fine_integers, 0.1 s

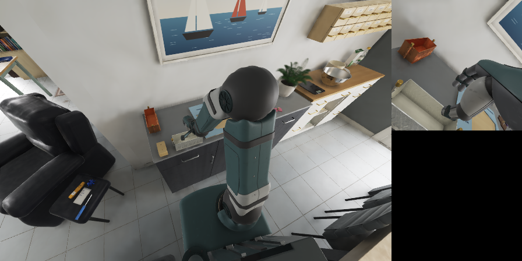R 528 101 186, 26 5 -96, 95 17 26, 46, tips 15 16 125, 21 77 125, 4 77 125. Base. Head -12 52. Camera 13 157 810, 61 -13 -78, -21 -98 0
52826,10147,18619,18955,22708,3057,4608,1485,1632,12482,2133,7737,12538,367,7741,12487,0,0,0,-2075,9005

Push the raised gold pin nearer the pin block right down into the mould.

52879,8717,19223,19089,22275,3297,4593,1496,1634,12484,2110,7688,12528,371,7750,12483,14,0,1,-2072,9006
